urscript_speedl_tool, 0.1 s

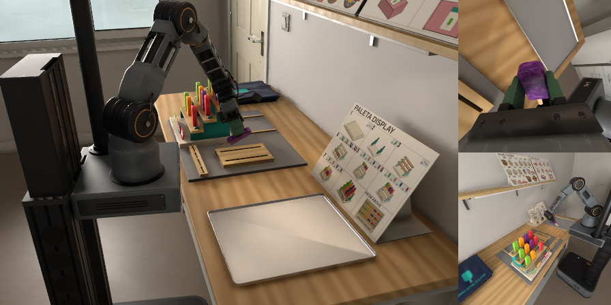R 27 583 1296, 29 70 -65, -20 -62 -76, 39. Base. Camera 775, -1 45 89, 100 1 0

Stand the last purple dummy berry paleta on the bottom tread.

speedl(in_tool([-0.051, -0.126, -0.249, 0.34, 1.00, -0.20]), a=5)
rq_move(176)
set_base([0.000, 0.000, 0.00])
